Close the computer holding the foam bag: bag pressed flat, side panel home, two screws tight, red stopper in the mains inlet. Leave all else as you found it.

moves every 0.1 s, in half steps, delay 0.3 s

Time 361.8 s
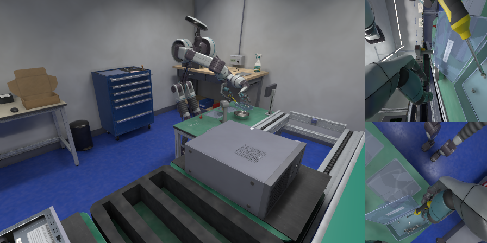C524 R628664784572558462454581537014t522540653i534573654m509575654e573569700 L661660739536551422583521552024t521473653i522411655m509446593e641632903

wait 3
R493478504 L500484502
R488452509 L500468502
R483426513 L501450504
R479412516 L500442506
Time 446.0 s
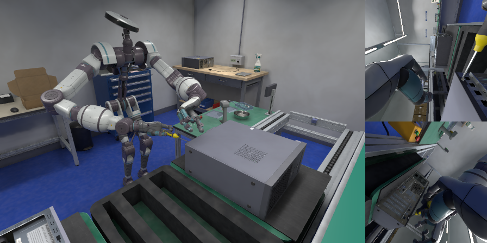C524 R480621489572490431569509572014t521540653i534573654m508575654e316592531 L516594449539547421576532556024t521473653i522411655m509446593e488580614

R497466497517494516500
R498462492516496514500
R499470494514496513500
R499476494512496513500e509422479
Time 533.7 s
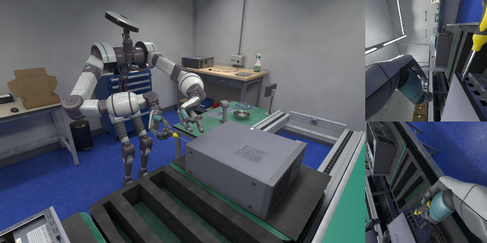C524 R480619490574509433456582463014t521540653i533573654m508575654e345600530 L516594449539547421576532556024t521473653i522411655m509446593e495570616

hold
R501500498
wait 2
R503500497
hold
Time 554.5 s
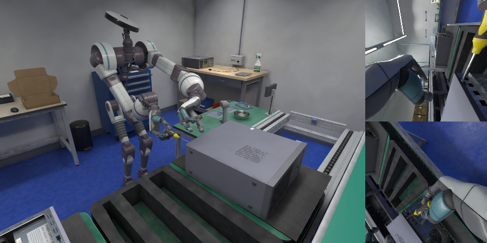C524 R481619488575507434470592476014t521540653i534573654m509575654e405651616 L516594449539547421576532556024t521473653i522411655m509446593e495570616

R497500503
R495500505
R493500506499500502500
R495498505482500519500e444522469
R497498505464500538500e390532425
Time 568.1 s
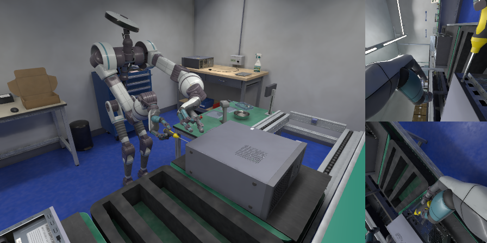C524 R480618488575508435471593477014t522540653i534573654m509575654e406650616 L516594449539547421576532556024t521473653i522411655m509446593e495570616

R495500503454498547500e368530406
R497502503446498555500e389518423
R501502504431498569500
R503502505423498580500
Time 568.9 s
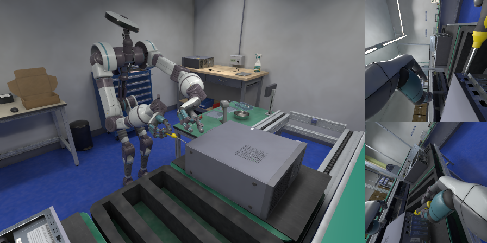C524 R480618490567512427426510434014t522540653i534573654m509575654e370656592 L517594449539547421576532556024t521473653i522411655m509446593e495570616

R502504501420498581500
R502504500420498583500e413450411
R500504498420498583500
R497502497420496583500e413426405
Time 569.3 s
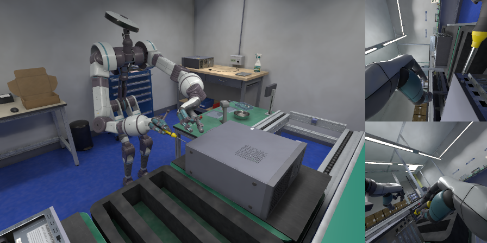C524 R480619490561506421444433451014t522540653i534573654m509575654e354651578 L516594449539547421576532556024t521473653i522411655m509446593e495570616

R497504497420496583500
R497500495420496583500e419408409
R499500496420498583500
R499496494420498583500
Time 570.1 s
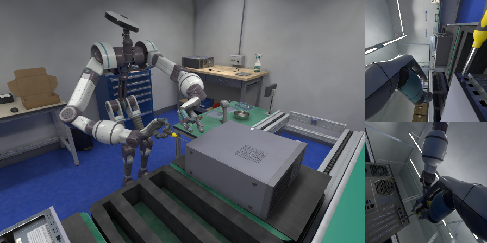C524 R479620490565489425552434554014t523540653i534573654m509575654e322618545 L516594449539547421576532556024t521473653i522411655m509446593e495570616

R499490496424498584500
R500490498428500581500
R499488496431500576500e507400455
R502492500433500575500e523416461
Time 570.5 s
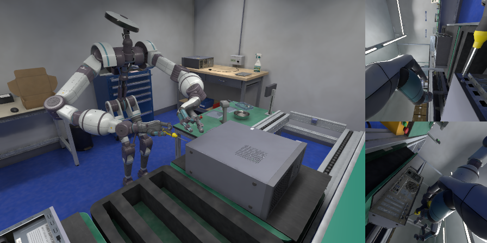C524 R479620490572489432569512571014t523540653i534573654m509575654e313598535 L516594449539547421576532556024t521473653i522411655m509446593e495570616

R503494503430500580500e540432465
R504492501424500582500
R505494503423500584500
R507494504423502584500
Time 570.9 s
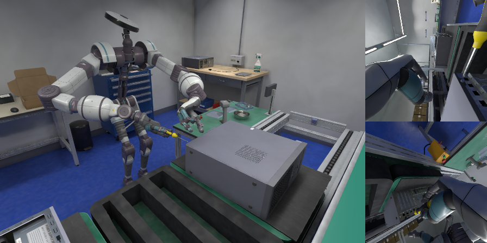C524 R478619490576495436543578546014t523540653i534573654m509575654e317582527 L516594449539547421576532556024t521473653i522411655m509446593e495569616

R508492506423504584500
R509494504434504571500
R511496501
R508498500495504503500
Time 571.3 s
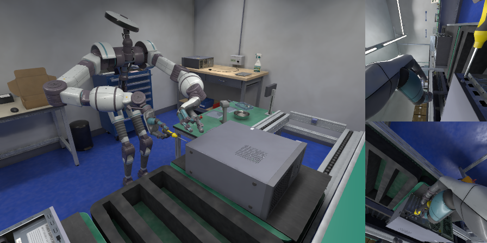C524 R478619490577505437486599491014t523540653i534573654m509575654e334575522 L516594449539547421576532556024t521473653i522411655m509446593e495570616

R504500499505502495500t501519494m499493498
R502500500503502497500
hold
hold
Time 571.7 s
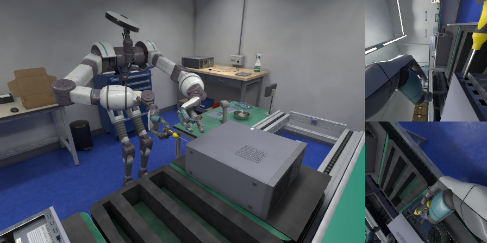C524 R479619490575507435472594478014t523540653i534573654m509575654e340575521 L516594449539547421576532556024t521473653i522411655m509446593e495570616

hold
hold
hold
R500502502
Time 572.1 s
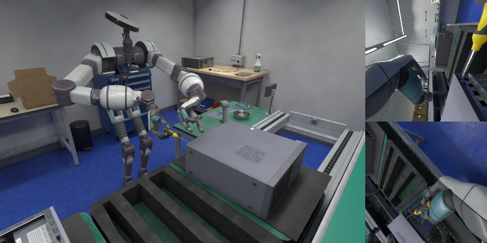C524 R480619490575507434473594479014t522540653i534573654m508575654e341575521 L516594449539547421576532556024t521473653i522411655m509446593e495570616

R503502503
R504502501
R506500499
R505500497
R505500497
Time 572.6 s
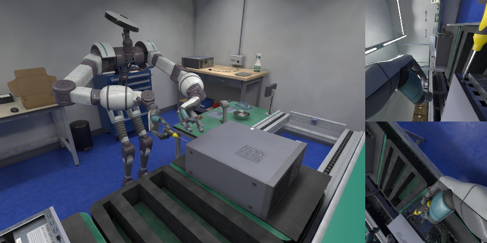C524 R480619490575507434473594479014t522540653i534573654m508575654e341575521 L516594449539547421576532556024t521473653i522411655m509446593e495570616

R503500497
R503500497
R505500495
R505500495
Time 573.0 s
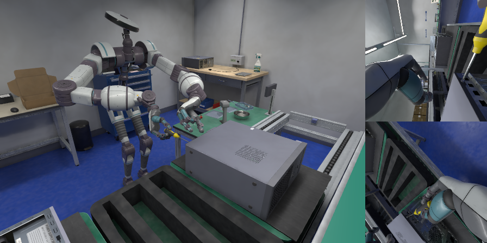C524 R481619489575507434473594479014t522540653i534573654m508575654e342575521 L516594449539547421576532556024t521473653i522411655m509446593e495570616

hold
hold
hold
hold
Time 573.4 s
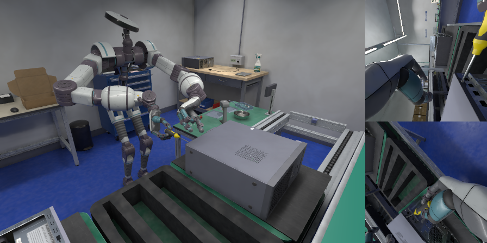C524 R481619489575507434473594479014t522540653i534573654m508575654e343575521 L516594449539547421576532556024t521473653i522411655m509446593e495570616

hold
R503500495516498481500
R502500493534498464500
R500498492543500458500
R500498492542500456500
R502500493540498457500e451504509
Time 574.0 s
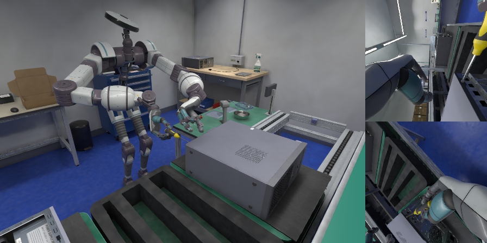C524 R482619489576506435481597486014t521540653i534573654m508575654e338576521 L516594449539547421576532556024t521473653i522411655m509446593e495570616

R502502493540498457500
R502500493542498456500
R502500491542498456500
R502500491540498457500
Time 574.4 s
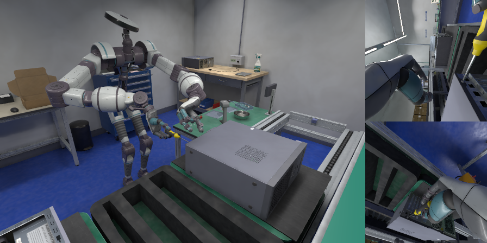C524 R482619489577502436511598516014t521540653i534573654m508575654e328578523 L516594449539547421576532556024t521473653i522411655m509446593e495570616

R502500493540498457500
R502502493542498454500
R502500493542498454500
R502502493540498457500
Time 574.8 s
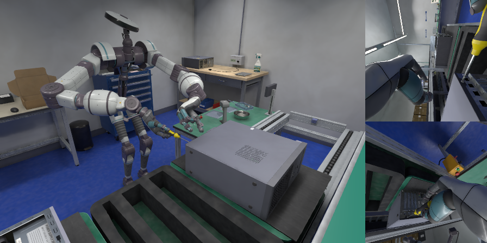C524 R481619489576497435540581544014t521540653i534573654m508575654e321582526 L516594449539547421576532556024t521473653i522411655m509446593e495570616

R502500493540500457500
R502504493540500455500
R505502495540500455500
R505502495540500455500
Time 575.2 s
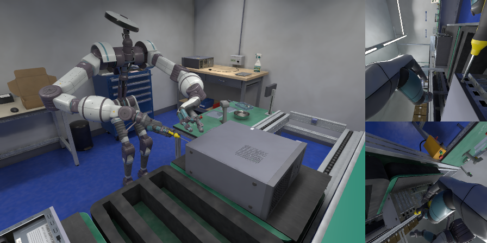C524 R481619488575494434560548564014t521540653i534573654m508575654e317587529 L516594449539547421576532556024t521473653i522411655m509446593e495570616

R505500495540500457500e512526505
R503502495540500457500
R505500495540500455500
R505500495542500454500
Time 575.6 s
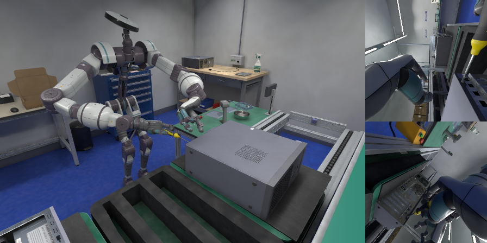C524 R481620488572491431569506572014t521540653i534573654m508575654e317592531 L516594449539547421576532556024t521473653i522411655m509446593e495570616

R505502495542500454500m500492497e527546516
R505502497540500455500
R505502497540502457500
R505502497540502457500
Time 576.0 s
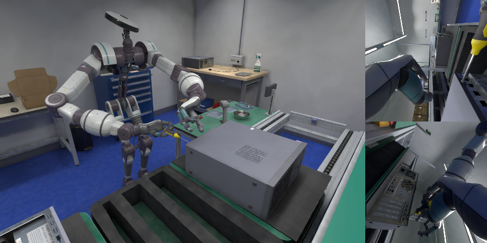C524 R481620488569490429564463567014t521540653i534573654m508575654e321601534 L516594449539547421576532556024t521473653i522411655m509446593e495570616

R505500495540502457500e536552526
R505500495542502454500
R505500495542502454500
R505504497542502456500e540552529
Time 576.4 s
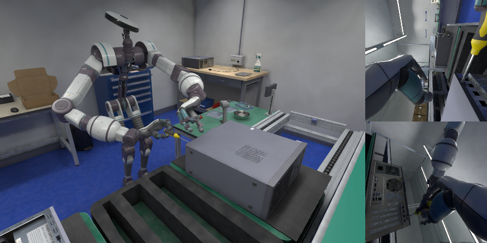C524 R482620488566491426547428551014t521540653i534573654m508575654e326611539 L516594449539547421576532556024t521473653i522411655m509446593e495570616

R505500497540502457500
R505498497540502457500
R505500497539502459500
R505500495526504473500
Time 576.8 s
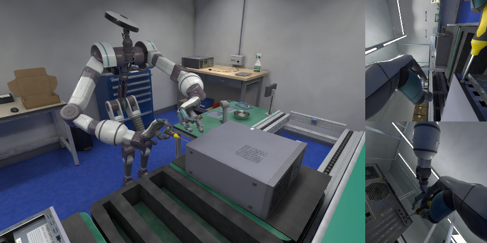C524 R482620488564494423521405525014t521540653i534573654m508575654e333621544 L516594449539547421576532556024t521473653i522411655m509446593e495570616

hold
R502502493501502498500
Re505494495
R503500495
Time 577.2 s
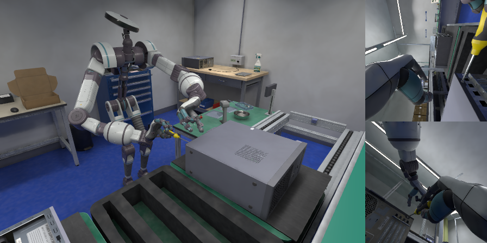C524 R482620488562497421498400502014t521540653i534573654m508575654e338628550 L516594449539547421576532556024t521473653i522411655m509446593e495570616

R503498495
hold
hold
R503500495516500483500
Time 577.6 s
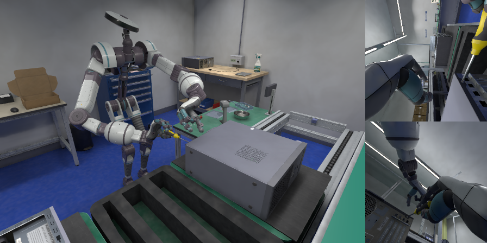C524 R482620488562496421498400503014t521540653i534573654m508575654e338628549 L516594449539547421576532556024t521473653i522411655m509446593e495570616

R503498495533500467500
R505500497541500458500
R505498497541502458500e540534533
R503498497541502458500
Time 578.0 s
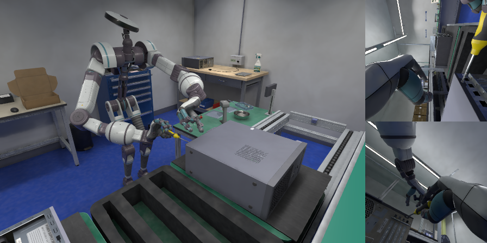C524 R482620488562498421486401491014t521540653i534573654m508575654e341631552 L516594449539547421576532556024t521473653i522411655m509446593e495570616

R503496495541502458500
R503500495541502458500
R503498495540502457500e540528535
R503498495540502457500
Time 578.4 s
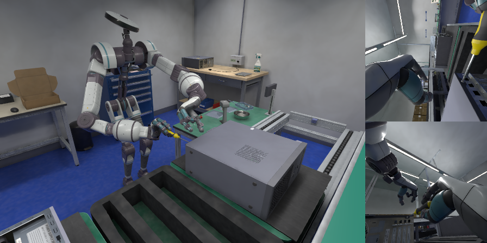C524 R482620488562503422459416464014t521540653i534573654m508575654e348638560 L516594449539547421576532556024t521473653i522411655m509446593e495570616

R503498495541502458500
R503500497541502458500e538522534
R503498495541502458500
R503498495541502458500
